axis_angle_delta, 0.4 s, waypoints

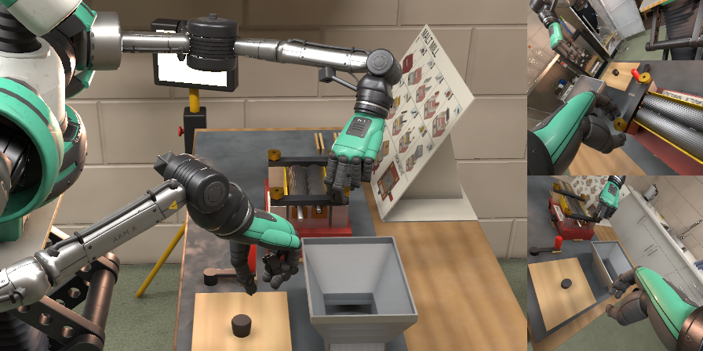R 415 -270 203, 0 0 -100, 82 57 0, 18, tips 15 31 124, 23 63 125, 6 64 125, -10 40 66, -21 39 60. L 573 66 147, 0 0 -100, 54 84 0, 31, tips 15 -23 124, 24 -70 125, 6 -69 125, -10 -40 64, -21 -38 58. Base. Camera 385 -1152 858, 3 87 -49, 100 -4 0

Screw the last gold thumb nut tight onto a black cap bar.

right position: -0.1 0.0 0.1; rotation: -0.98 -0.10 0.14 0.1; gripper: 1.8; thumb: 0.0 0.1 0.0; middle: 0.1 0.0 0.0; ring: 0.0 0.0 -0.1; little: -0.1 0.0 0.0
left position: -0.1 0.1 0.0; rotation: 0.00 0.01 1.00 51.0; thumb: 0.0 0.0 0.0; index: 0.0 -0.1 0.0; middle: 0.0 0.0 0.0; ring: 0.0 0.0 0.1; little: 0.0 0.0 0.1
base: 0.0 0.0 0.0
